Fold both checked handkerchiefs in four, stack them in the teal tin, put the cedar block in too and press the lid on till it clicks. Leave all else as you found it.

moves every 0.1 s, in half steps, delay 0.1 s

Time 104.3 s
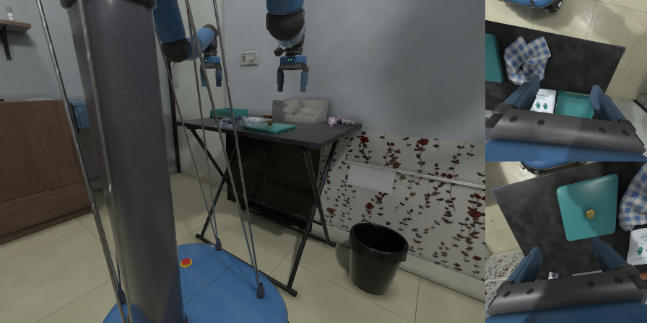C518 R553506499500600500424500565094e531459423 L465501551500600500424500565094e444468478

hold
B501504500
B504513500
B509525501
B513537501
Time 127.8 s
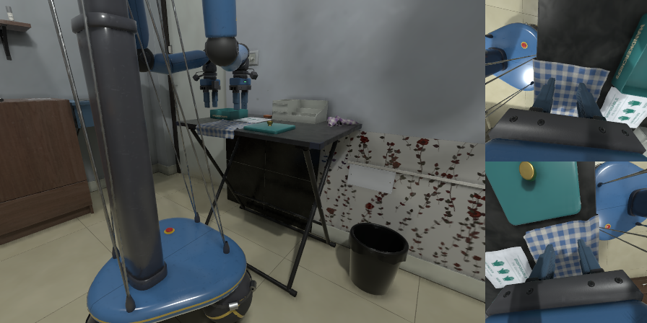C518 R501528519500600500436500423043e488474441 L464528550500600500564500577042e404475497

R502566492 L494566498
R501550496 L496550499
R501538498 L500538500
R500530500 L500530500
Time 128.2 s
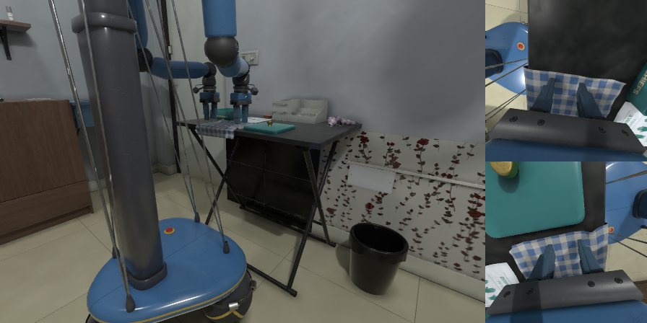C518 R502543517500600500436500423043e487474439 L463543550500600500564500577042e403475497

R500520500 L500520500
R500512500 L500512500
L500506500
R500506500500500500497
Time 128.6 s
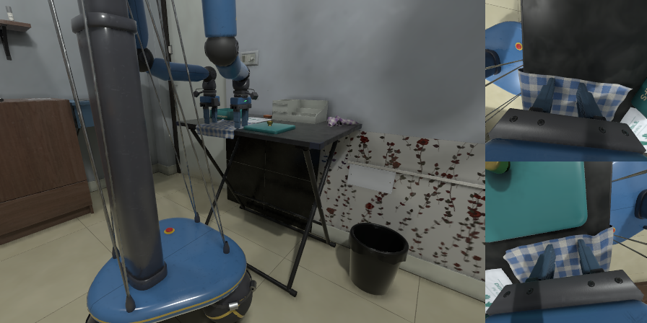C518 R502546517500600500436500423043e488474440 L463546550500600500564500577042e404475497

R500506500500500500490 L500506500500500500493
R500506500500500500490
R499506502 L501506498
hold
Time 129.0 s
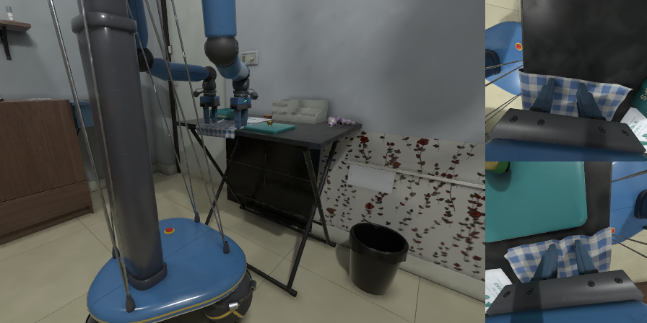C518 R502546517500600500436500423033e488474440 L463546549500600500564500577041e404475497

R500506500500500500503
hold
R498506499500500500490 L500506500500500500490
R498506499500500500490
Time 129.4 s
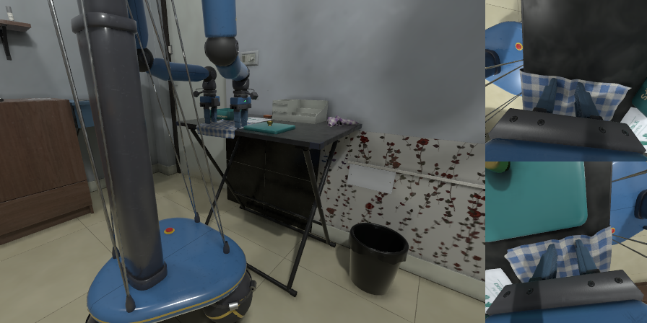C518 R502546517500600500436500423036e488474440 L463546549500600500564500577028e404475497

R498506499500500500490 L500506500500500500497
hold
R500506500499500502490
hold
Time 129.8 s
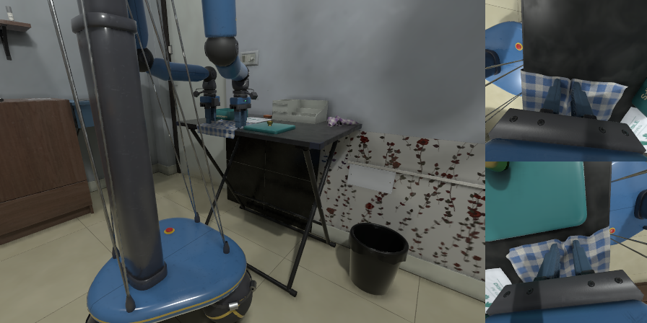C518 R501546517500600500436500423027e488474440 L463546549500600501564500577022e404475497

hold
hold
R500506500500500500500 L500506500
hold
R500506500500500500490 L500506500500500500490
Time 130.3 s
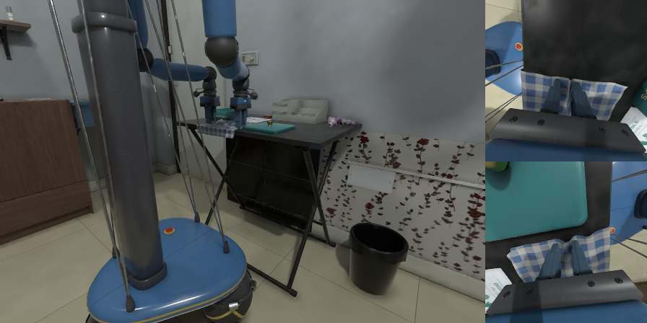C518 R501546518500600500436500423023e488474440 L463546549500600500564500577022e404475497

L502506499
R498506499500500500497
hold
hold
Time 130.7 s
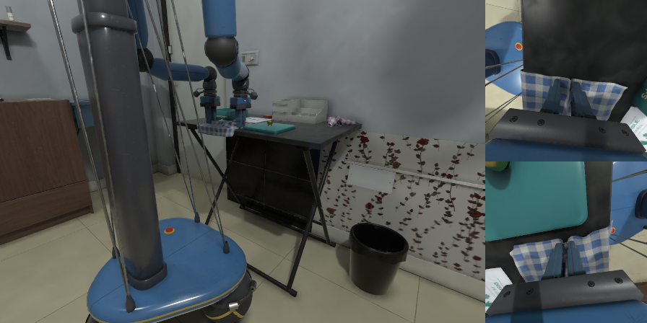C518 R501546518501600500436501423011e488474440 L463546549500600501564500577019e404475497

L500506500500500500497
hold
hold
R500506500499500502494 L500506500498500499494
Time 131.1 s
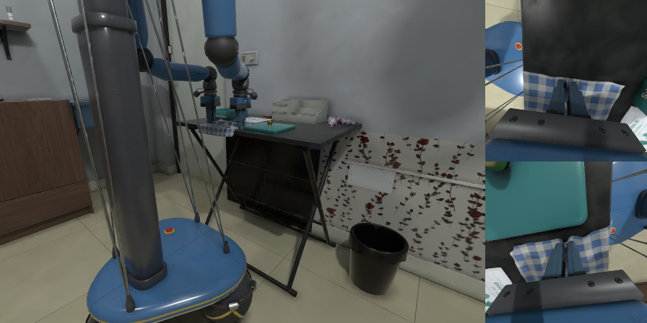C518 R501546518501600500436501423011e488474440 L463546549500600501564500577011e404475497

R498506499499500502494 L500506500498500499494
R498506499500500500494
hold
hold
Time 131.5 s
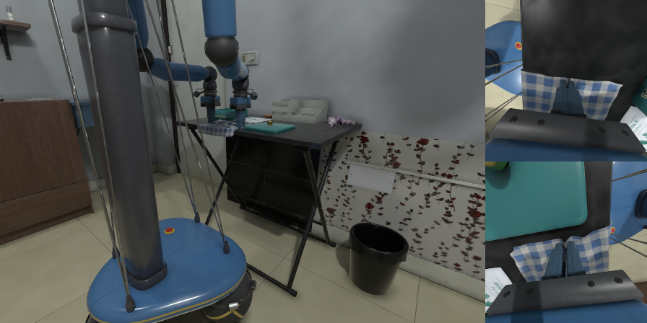C518 R501546518500600500436501423008e487474440 L464546549500600500564500577003e404475497

hold
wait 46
R503490503 L501490504
R508470509 L505470510500500500500
R513442518 L513442520
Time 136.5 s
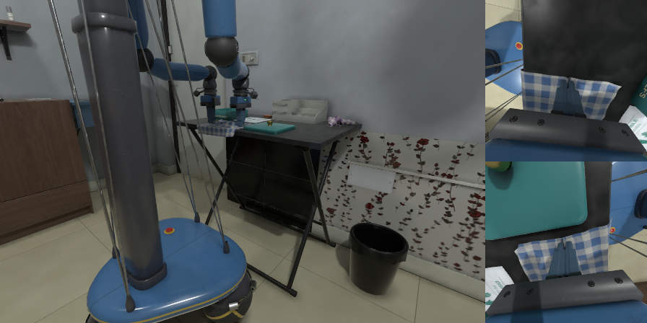C518 R502544518500600500436500423003e488474440 L464544550500600500564500577002e404475497

R521422527502502499500 L516422530502502499500
R532410542511502491500 L527410545511502491500
R538406557522500481500 L535406558522500481500
R539416561533500472500 L537416561533498472500
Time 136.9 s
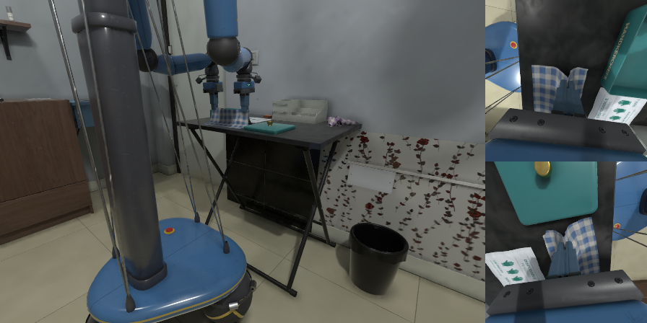C518 R508523528507599509436512424003e489473444 L470523560508599509564488576002e407475500

R531440551541500466500 L529440550541498466500
R502490509541500466500 L504490509541500466500
R473536469536500469500 L473536469537500471500
R459560449525500478500 L459560449527500479500
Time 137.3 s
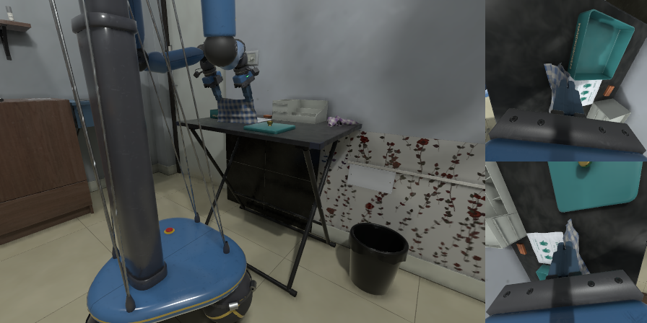C518 R510520531531588537444548433003e486475430 L471520563530588537556452568002e394474488

R455570446517498486500 L456570444517500486500
R459572449510498493500 L457574448509500492500
R461570454 L459570453505500497500
R465562457 L463560456
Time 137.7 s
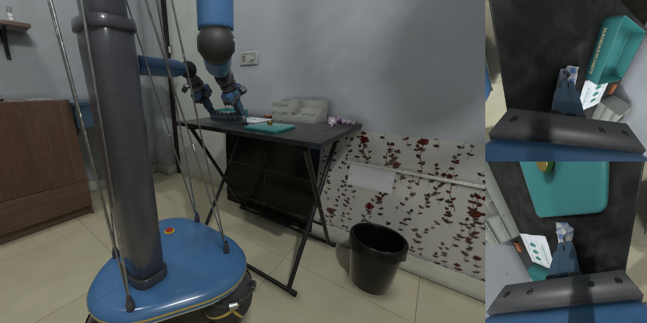C518 R500535520536582544448557437003e486474415 L462535552536582545552443563002e379470478

R466550459500500500505 L466550459500500500505
R476532468 L473532469
R485516479500500500518 L483518480500502500518
R493506490 L493508490
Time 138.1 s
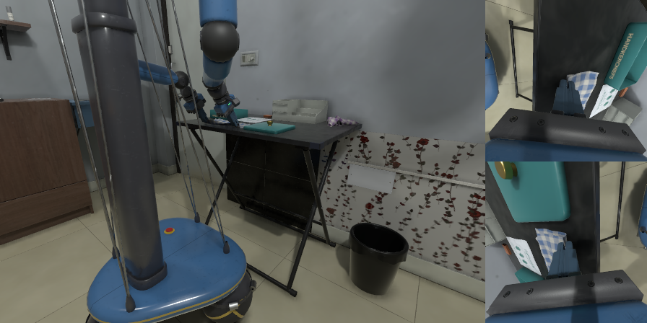C518 R495543513537582545448558437006e489473411 L456543545537582545552442563009e373468475

R493502494498500501516 L495502494498500501513
R485496485492500506500 L486496483492500506500
R477486472486500513500 L477486472486500513500
R482464474473500521500 L481462478473498521500
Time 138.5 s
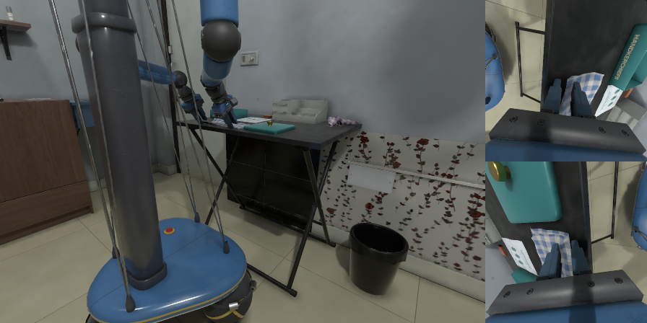C518 R492542510534585541446553435022e489473411 L454542542534585541554447565022e372467475

R488444484462500531500 L488442484462498531500
R499438496464502531500 L498440493463496529500
R512442503474506524500 L508452502473492521507
R529450502482514518500 L519464506481480515500
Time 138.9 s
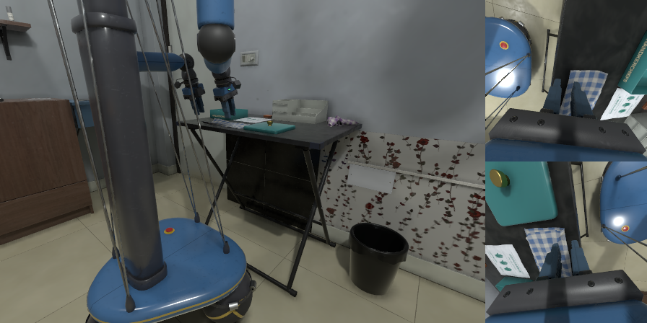C518 R491529507514598517436522426022e486474417 L452530539514597518559477577022e381471479

R545458496489522516500 L529470502485464510515
R561466490496530513500 L536476498488448507500
R575470486499540512500 L543480496488434505511
R585472485501546511500 L549484495491426502500
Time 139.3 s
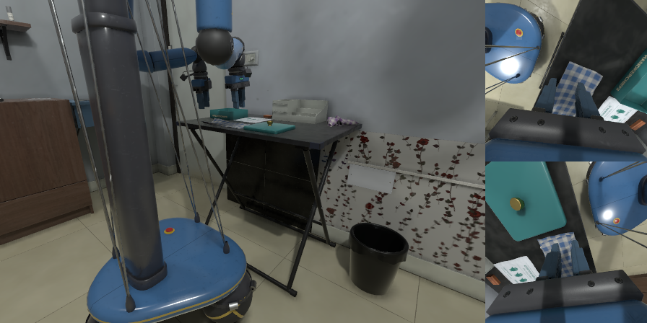C518 R502522506506599511422511439022e484475421 L458525539504599511533488593043e389473487

R592476485504550509500 L554486495492418500510
R594478483505552510500 L556486493492414500500
R597478482506552508500 L558486494492412498509
R595478481506550508500 L556486493495416496500
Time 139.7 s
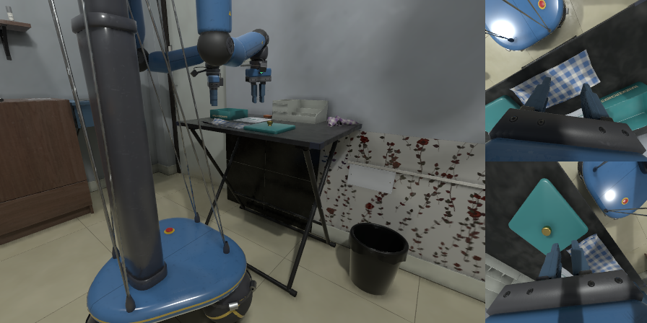C518 R525516502502599513403505478022e485475426 L472521538498600505463495593066e404475497

R588476484507546506500 L552486492495422496500
R568480488507536504500 L541488495495438496500
R543486494503524503500 L528492498495460496500
R521492498501512502500 L513496498497478497500
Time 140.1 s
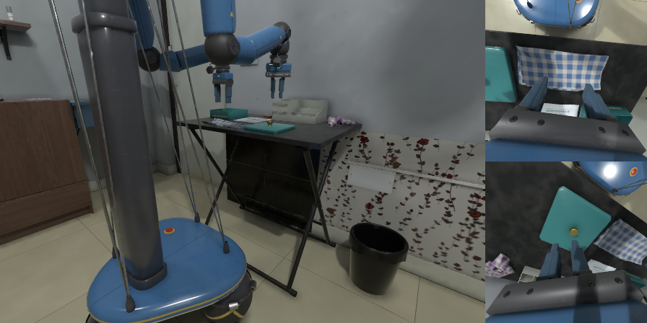C518 R540512499501599517400500506022e489475431 L481519537499600500425499566066e412474501

R508496500500504500500 L502498499501492498503
L500498500
R498500499
hold
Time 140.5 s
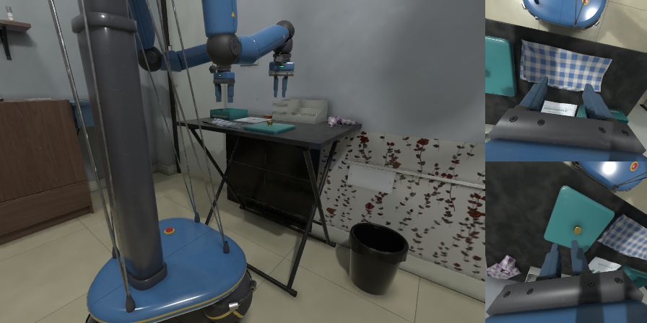C518 R541511499501599517400500508022e489475431 L482519537500600501423500564069e412474501

hold
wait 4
R498498499 L498498499
hold
hold
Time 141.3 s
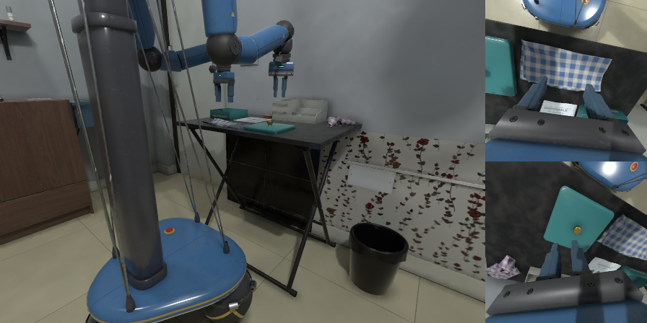C518 R541511499501599517400500508022e489475431 L482518537500600501423500564069e412474501

L500502500
L501510498
L501524498
L502548499
L505570497500498500500
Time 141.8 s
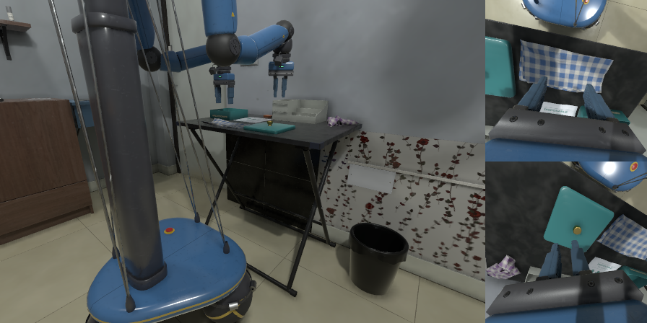C518 R541511499501599517400500508022e489475431 L482523536500600501423499564069e411474500

L503576497
L502570499
L502554499
L501540498
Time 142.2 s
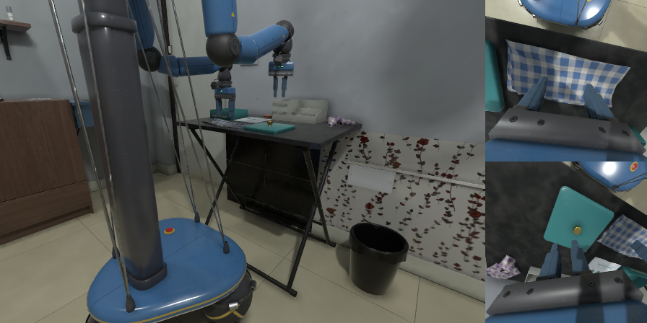C518 R541511499501599517400500508022e489475431 L483537536499600500422499563069e411474500

L500532500
L500526500
L500516500
L500510500
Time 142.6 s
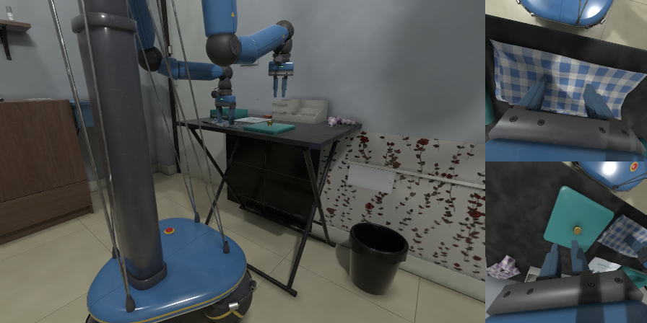C518 R541511499501599517400500508022e489475431 L483545536500600500422499563069e412474501

L498508499500500500497
L498508499500500500490
L499508502499500502490
L499508502499500502490
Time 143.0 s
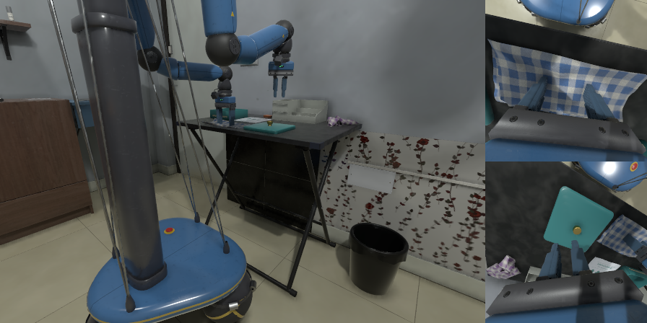C518 R541511499501599517400500508022e489475431 L483545536500600500423500563064e412474501

hold
R500500500 L498508499500500500490
L498508501500500500490
L499508502500500500490
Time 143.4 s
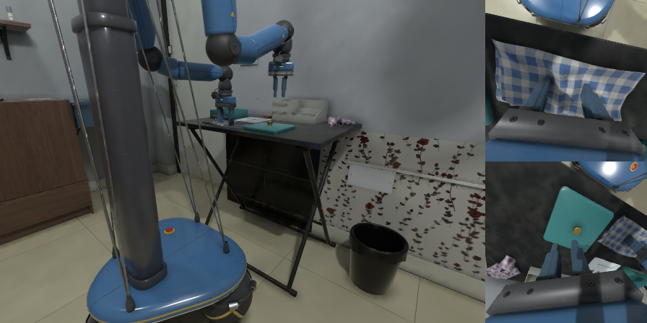C518 R541511498501599517400500508022e489475431 L483545536500600500423500563059e412474501

hold
L498508499500500500495
hold
hold
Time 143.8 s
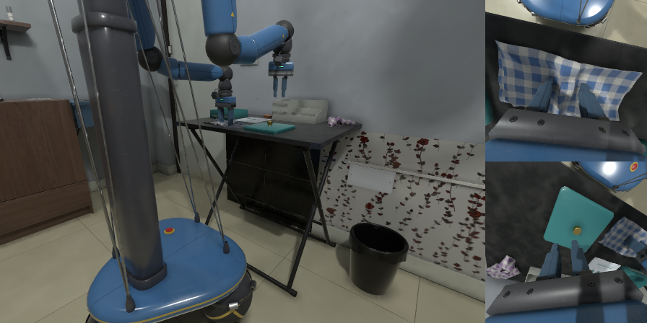C518 R541511498501599517400500508022e489475431 L483545536500600500423500563047e412474501

hold
L498508499499500502490
L498508499499500502490
L498508501500500500494
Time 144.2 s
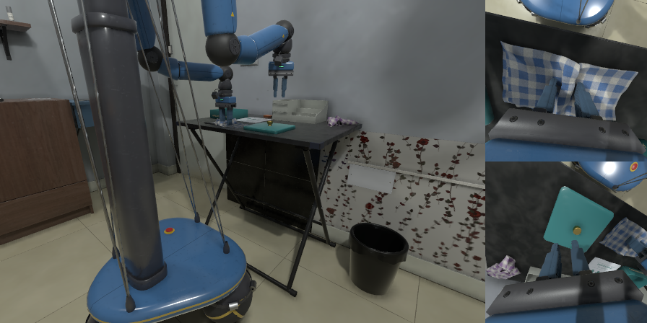C518 R541511498501599517400500508022e489475431 L483545536500600500423500563035e412474501

hold
L498508499500500500490
L498508499499500502490
L498508501499500502494
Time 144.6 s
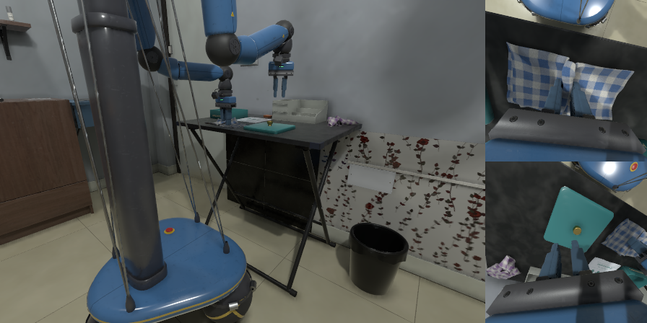C518 R541511498501599517400500508022e489475431 L483545536500600500422500563020e413474501

hold
L498508499500500500493
L498508501500500500493
L498508501
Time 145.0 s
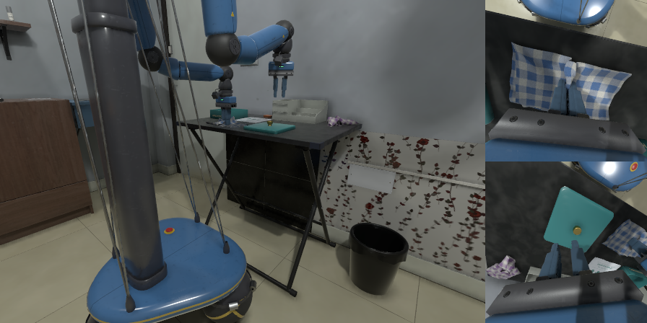C518 R541511498501599517400500508022e489475431 L484545537500600500422500563007e413474501

hold
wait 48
R500500500 L499488504500502500500
L500466508502506501500
L501432517504510501495
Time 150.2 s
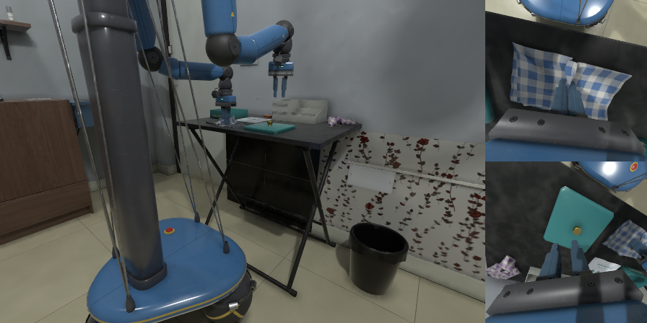C518 R541511498501599517400500508022e489475431 L483543537500600500423500564005e413474501

L502410523503514503500
L502412530503518505500
R504500501500502500500 L501424534503520505500
R523502507504508499500 L500444537505524506500
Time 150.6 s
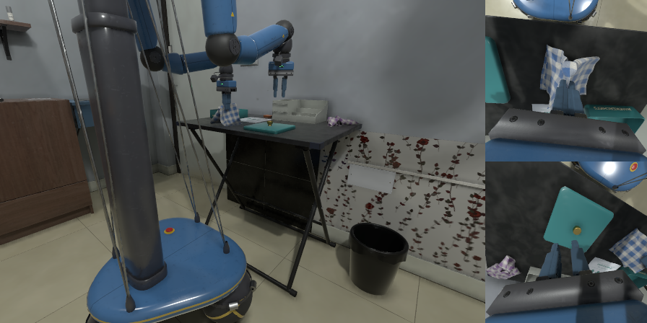C518 R541511498501599517400500508022e489475431 L484523544498600503433496574003e415474503

R549506516506518500500 L502460542507528506500
R582512528511530499500 L503470547507530506500
R608514537514540496500 L502472551507530504500
R627516543516546494500 L503476555507532504500
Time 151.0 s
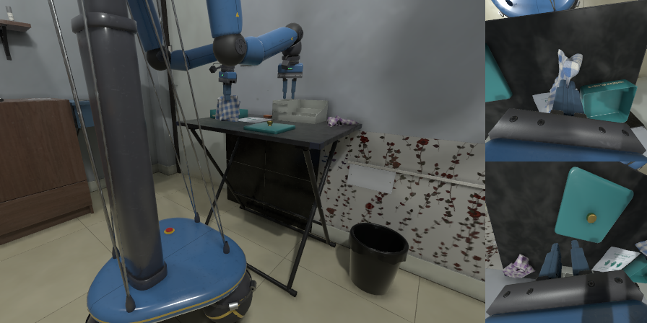C518 R555513503506597523403500525022e493474435 L484517553496600508449491585003e419473506

R639516546519550491500 L504480559509536505500
R639516544517552490500 L505482564512540503500
R632516540515548490500 L504482566512540503500
R610512532512540489500 L505484568512542503500
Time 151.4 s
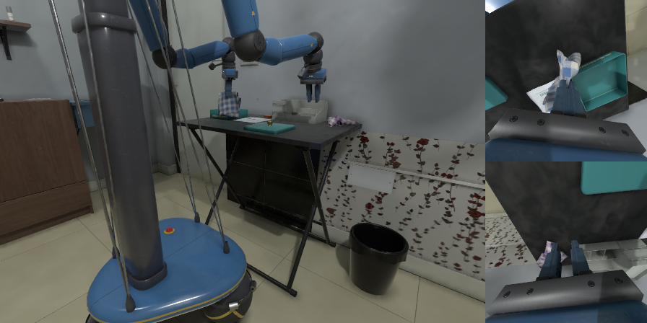C518 R588517514523593530422499562022e512469447 L485511568497598517479482596003e424471512

R585508524509532490500 L506488574512546501500
R549504516506518493500 L505490583515550500500
R519500506501508496500 L507492591515558498500
R504498501 L511490607516570496500
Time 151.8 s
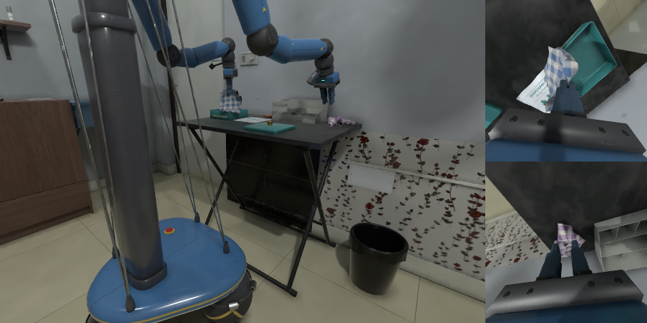C518 R601519517532590529433500574022e518465452 L487509587505596527517473595003e426469518

R499498502501500498500 L512492618516576494500
L512494601517564490500
L513500572518546488500
L508530538515524490500
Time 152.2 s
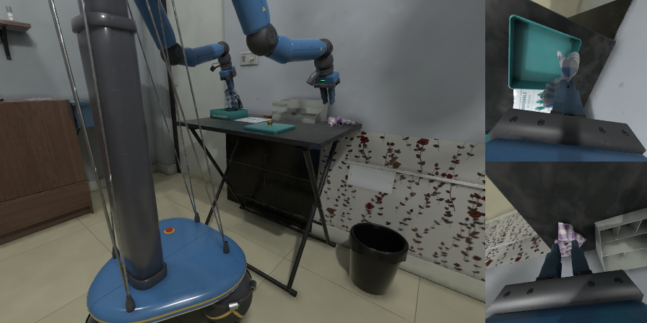C518 R601519518532590529433500574022e518465452 L489509608524592532556460573003e426466527

L503562511513508489500
L499576496513500489500
L495576490511498491500
L487572480509500492500
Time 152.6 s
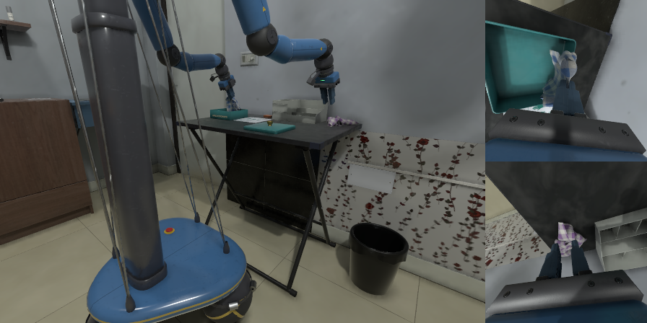C518 R601519518532590530433500574022e518465452 L489521610531587538555451567003e424468524

L477566471506500493500
L473558465506500495500
L471550463505500497500
L473542465
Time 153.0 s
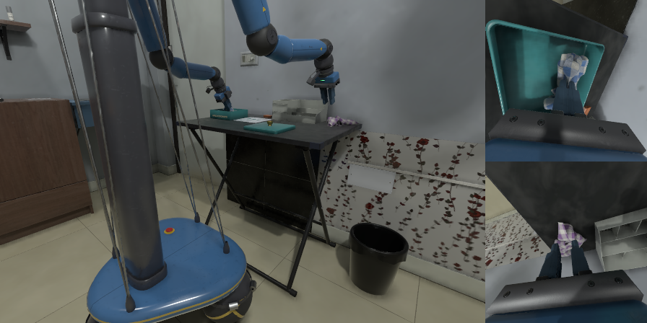C518 R600519518532590529433500574022e518465452 L484537603535583543553445564003e416472515

L475534470501500498510
L485520481500500500505
L494506492499500502513
L497500497498500501500
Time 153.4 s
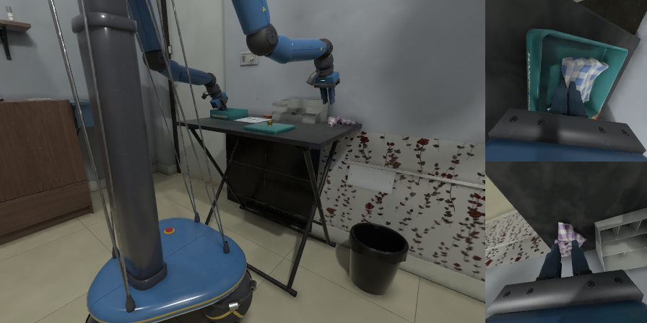C518 R600519518533590529433500574022e518465452 L480542598535583543553445564006e413473511

L497498495495500503500
L494486492494500505500
L489472487494500505500
L483456479
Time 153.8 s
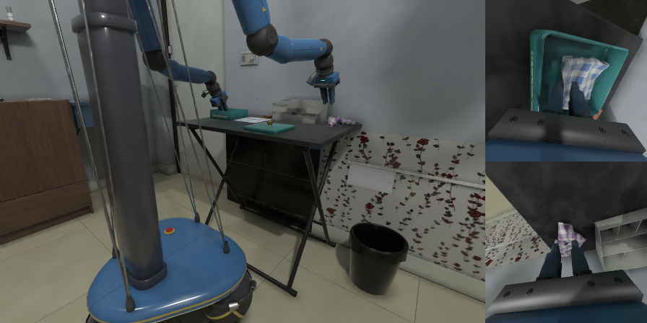C518 R601519518532590529433500574022e518465452 L479539597533585540554448566016e413473511

L478440475498500501500
L479424477495498503500
L485414485490494505506
L495414503476484512500
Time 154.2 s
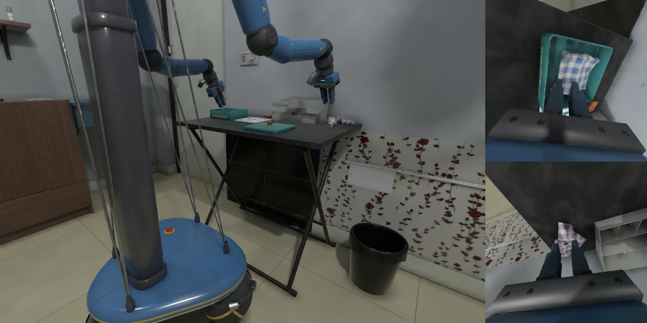C518 R600518518533590530433500574022e518465452 L474522591530588537554453570016e410474506

L505414518462472518512
L511414526448466521500
L513418527444468519500
R500500500 L509434519459476513500
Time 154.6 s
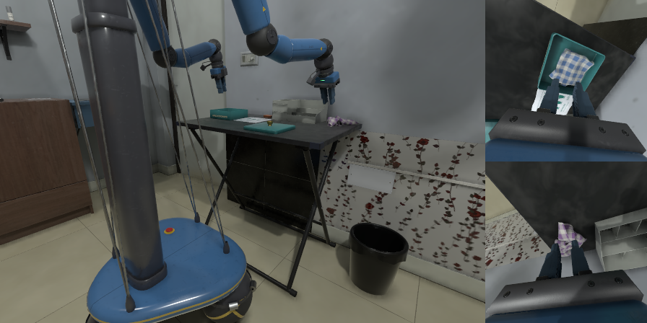C518 R601519518532590529433500574022e518465452 L476504596511599508540488591028e425466528

L504456509475484507500
L499478502487492502500
L500492500496498501503
L500498500500500500500
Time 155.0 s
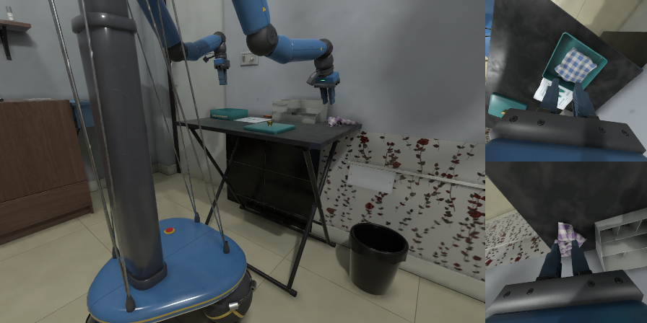C518 R600519518533590529433500574022e518465452 L476498597508600497533500594028e429462535

hold
hold
hold
hold
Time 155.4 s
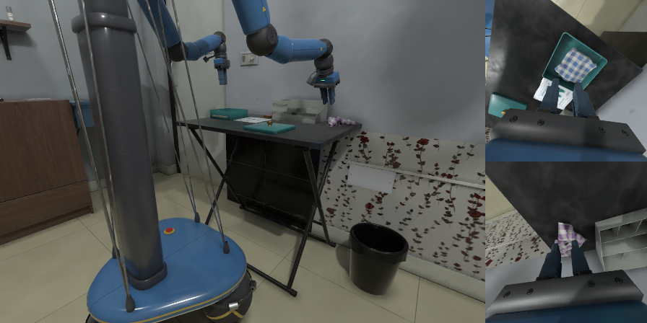C518 R601519518532590529433500574022e518465452 L477498597508600497533500594028e429462535

hold
hold
hold
R504510501499504496503
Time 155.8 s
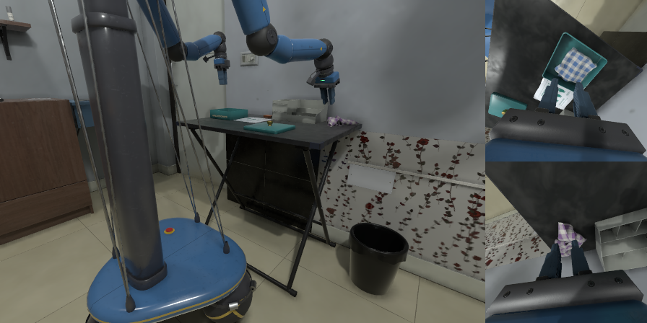C518 R600519518532590529433500574022e518465452 L477498597508600497533500594031e429462535

R506524502495508490510
R511546505490514483500
R518562509489518474513 L500500500
R516564511490514478500
